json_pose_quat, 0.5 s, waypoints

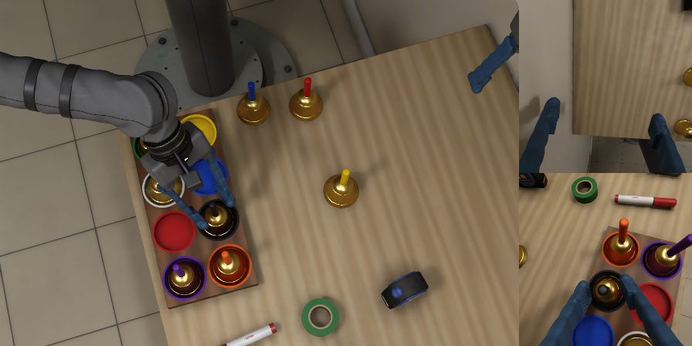R 641 -138 87, 46 18 -87, 36 -93 0, 42. L 652 368 242, 0 0 -100, -16 -99 0, 124. Camera 976 -143 1199, -31 8 -95, 35 94 -3
{"right": {"position": [0.641, -0.138, 0.087], "rotation": [0.046, -0.950, -0.177, -0.253], "gripper": 0.042}, "left": {"position": [0.652, 0.368, 0.242], "rotation": [0.002, -0.997, 0.079, -0.002], "gripper": 0.124}}

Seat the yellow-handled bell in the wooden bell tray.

{"right": {"position": [0.638, -0.087, 0.174], "rotation": [0.046, -0.950, -0.174, -0.254]}}
